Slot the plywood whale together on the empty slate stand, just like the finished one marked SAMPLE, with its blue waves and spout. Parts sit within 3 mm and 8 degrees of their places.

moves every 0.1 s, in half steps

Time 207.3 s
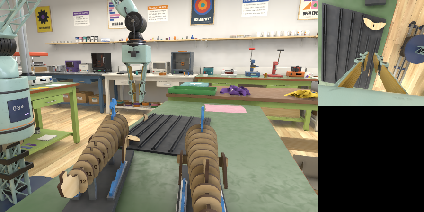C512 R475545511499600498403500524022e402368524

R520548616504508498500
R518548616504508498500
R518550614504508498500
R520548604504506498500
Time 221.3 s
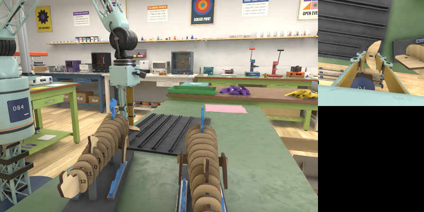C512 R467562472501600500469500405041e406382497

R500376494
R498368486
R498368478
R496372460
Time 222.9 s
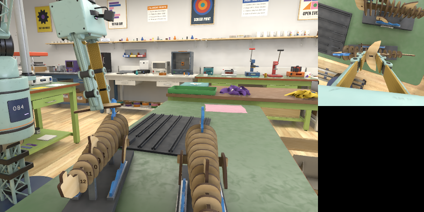C512 R459525397517599500485503401041e375373463

R488524364494492486500
R488526364494490488500
R486526364494492488500
R486526364494494488500
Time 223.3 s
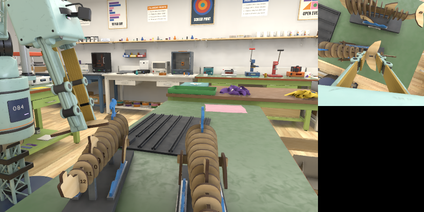C512 R456530365524597501493502400041e371386445

R488526370494494488500
R492526386
R494526406496500494500
R498526432
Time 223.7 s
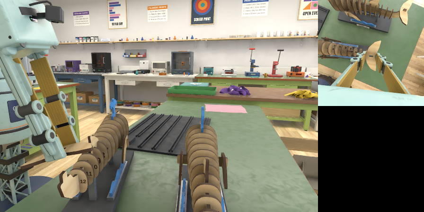C512 R454535343528596501496502400041e369402431

R502526456
R504524480
R504518492496500498500
R502512500
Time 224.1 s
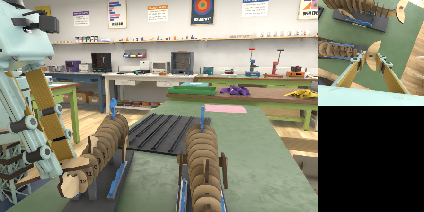C512 R455539339529596499496501400041e369408427

R502504500
hold
hold
R500502500
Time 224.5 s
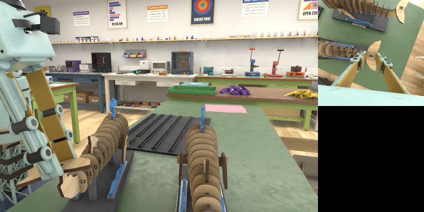C512 R455539339529596499496500400041e369408427

R500504500
R500506500
R500508500
R500510500
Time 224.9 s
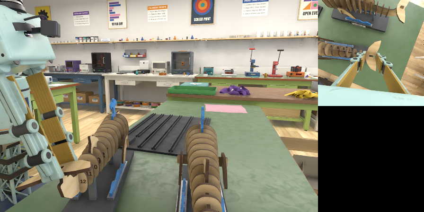C512 R455540339529596499496500400041e369408427

R502506498
R504502498
R504502500
R506502500500500504500
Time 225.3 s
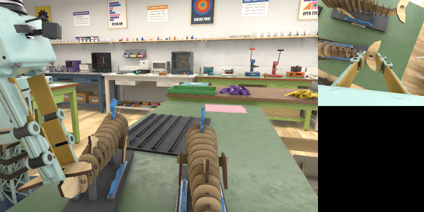C512 R456541339529596499496500400041e370409427

R508502502500500516500
R510502500500500528500
R510502500500500534500
R508504498500500534500
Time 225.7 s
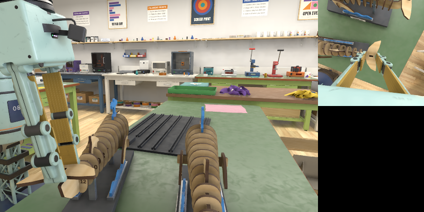C512 R457541339511599500496501400041e377419427

R506508498500500526500
R502510500500500518500
R500510500
R498508500498500502500
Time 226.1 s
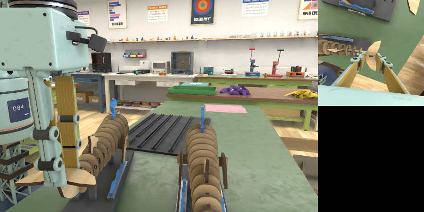C512 R458543339500600501496501400041e384432427

R498508500
R500508500
R500506500
hold
hold
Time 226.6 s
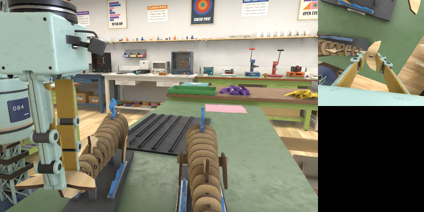C512 R457544339500600500496500400041e384431427

R500500500500500500511
hold
hold
hold
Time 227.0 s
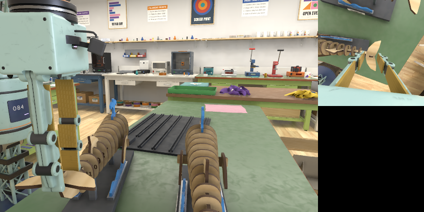C512 R457544339500600500496500400052e384431427

R500494500
R500484500
R498466502
R494444508
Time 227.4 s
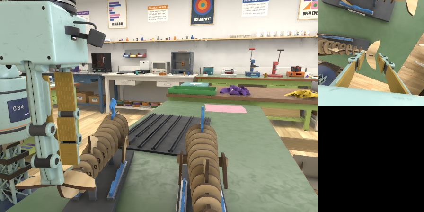C512 R457539339500600500496500400052e384429428

R484422518
R472404532
R466400540502500500540
R466402540502500502540
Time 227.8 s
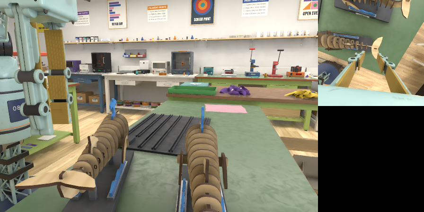C512 R452522345501600499496499400052e379409434

R470420534502500502540
R476438530502500502540
R482456522504500502529
R488472514
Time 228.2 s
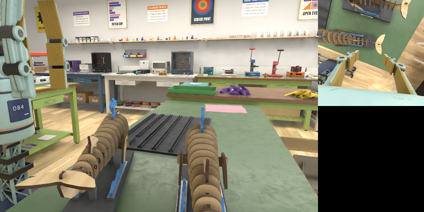C512 R447507351501600499496499400100e373394440

R494488506
R496496504
hold
hold
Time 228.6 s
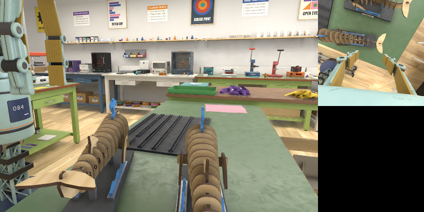C512 R446507352500600500496500400100e373393440

hold
hold
hold
hold
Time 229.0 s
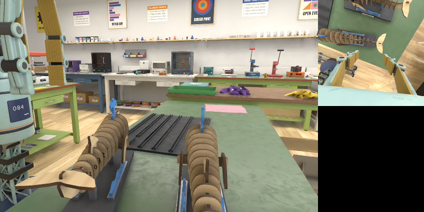C512 R446507352500600501496501400100e373394440

hold
hold
hold
hold
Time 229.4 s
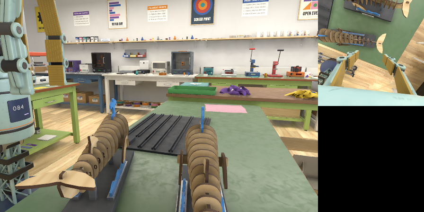C512 R446507352500600501496501400100e373394440

done
